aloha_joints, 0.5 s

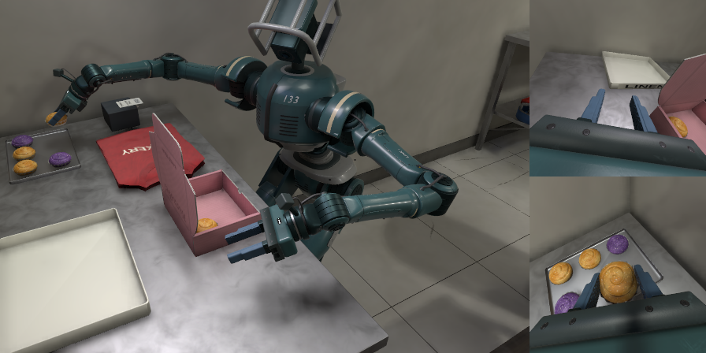R joints 84 78 -76 81 -124 61 42, 557 -625 957, 61 -43 -67, -56 -83 2, 57. L joints 57 76 -49 100 -70 33 -27, 576 323 1004, 77 -55 -33, -58 -81 1, 45. Torso joints 284. Base. Camera 978 815 1596, -59 -59 -55, -71 70 1
[1.001, 1.322, -0.855, 1.746, -1.214, 0.576, -0.475, 0.41, 1.465, 1.363, -1.320, 1.409, -2.160, 1.059, 0.735, 0.52, 0.284, 0.000, 0.000, 0.000]

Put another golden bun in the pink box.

[0.992, 1.317, -0.830, 1.746, -1.227, 0.590, -0.461, 0.41, 1.627, 1.303, -1.422, 1.689, -2.080, 1.386, 0.849, 0.52, 0.280, 0.000, 0.000, 0.000]
